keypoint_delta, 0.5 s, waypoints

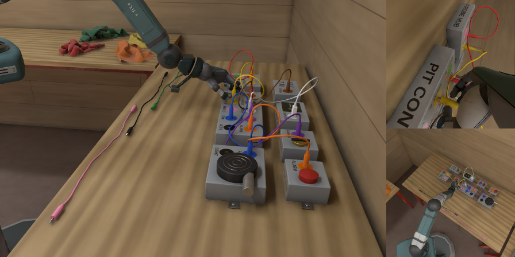R 133 415 1016, 66 51 -54, 63 0 77, 10, tips 18 29 106, 18 65 108, 7 43 74. Base. Camera 481, 0 46 89, 100 0 0

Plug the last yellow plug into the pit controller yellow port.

R501480502505489495510489503t500500500i500500500m500500500 B500500500
